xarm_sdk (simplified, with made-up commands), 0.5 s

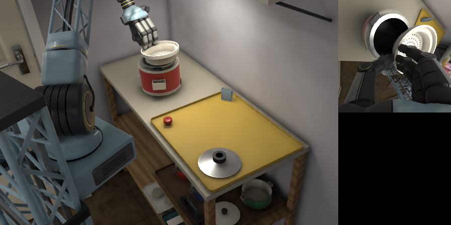R 728 387 234, -2 -48 -88, -3 -88 48, 0, tips 0 -12 174, 30 16 178, 0 11 176, -30 17 177. Camera -299 -736 949, 57 57 -59, 66 -75 -8
arm.set_servo_cartesian([727.7, 387.1, 233.9, 151.1, 0.4, -2.2])
arm.set_gripper_position(0)
arm.move_thumb(0.0, -12.4, 174.3)
arm.move_index(30.3, 16.2, 178.4)
arm.move_middle(0.0, 10.9, 176.3)
arm.move_ring(-30.3, 16.9, 177.5)

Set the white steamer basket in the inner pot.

arm.set_servo_cartesian([756.3, 434.0, 229.0, 151.5, -0.1, -3.6])
arm.move_thumb(0.0, 9.2, 163.7)
arm.move_index(30.3, -1.2, 171.3)
arm.move_middle(0.0, 1.0, 172.2)
arm.move_ring(-30.3, 0.9, 170.5)
